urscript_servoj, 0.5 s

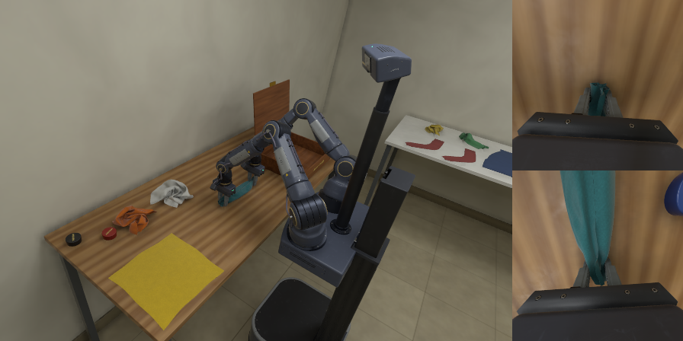R joints -3 57 3 88 -35 41 -57, 521 -142 12, 0 0 -100, 100 -1 0, 25. L joints -38 72 -46 85 36 44 -103, 529 98 12, 0 0 -100, 100 -1 0, 26. Torso joints 592. Base. Camera -204 1045 1006, 43 -72 -55, -82 -57 11
servoj([-0.0503, 0.9982, 0.0444, 1.5424, -0.6063, 0.7227, -0.9973]) # right
rq_move(197) # right
servoj([-0.6575, 1.2507, -0.8045, 1.4758, 0.6250, 0.7683, -1.7891]) # left
rq_move(196) # left
set_torso([0.592])
set_base([0.000, 0.000, 0.0000])

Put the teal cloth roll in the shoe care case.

servoj([-0.0570, 1.0022, 0.0378, 1.5413, -0.6106, 0.7231, -0.9904]) # right
rq_move(211) # right
servoj([-0.6567, 1.2513, -0.8027, 1.4795, 0.6253, 0.7645, -1.7904]) # left
rq_move(212) # left
set_base([0.000, 0.000, -0.0003])
